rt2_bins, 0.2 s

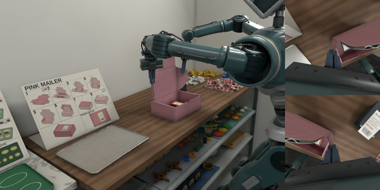R 552 -148 981, 7 10 -99, 57 -82 -4, 2. L 569 126 982, 7 -11 -99, -63 -77 4, 2. Base. Camera -240 1124 1340, 63 -71 -32, -76 -65 -4

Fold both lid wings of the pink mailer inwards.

0 126 132 128 126 128 100 254 125 124 128 132 128 155 255 128 128 128
